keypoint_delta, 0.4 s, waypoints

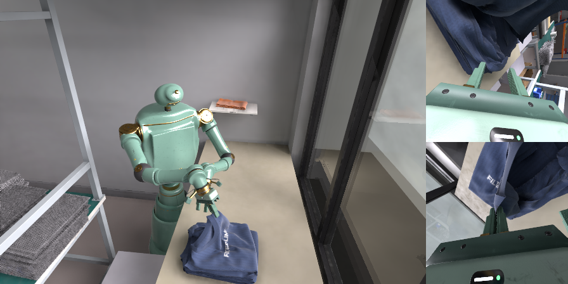R 17 825 858, 42 88 -23, -65 46 61, 3. L -51 923 998, -11 64 -76, -63 -63 -44, 50. Base. Camera 1877, 0 47 88, 100 -1 0

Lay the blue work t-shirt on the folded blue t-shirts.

R501496495503499503509495497 L505497484518514505485511517 B500500500
